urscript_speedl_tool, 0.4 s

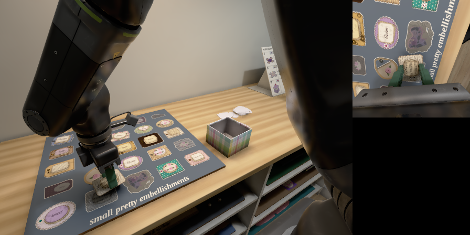R -180 351 308, 1 100 0, 66 0 -76, 38. Base. Camera 403, -1 49 87, 100 1 0

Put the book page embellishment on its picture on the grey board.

speedl(in_tool([-0.060, 0.013, 0.067, 0.00, 0.00, 0.44]), a=5)
rq_move(173)
set_base([0.000, 0.000, 0.000])
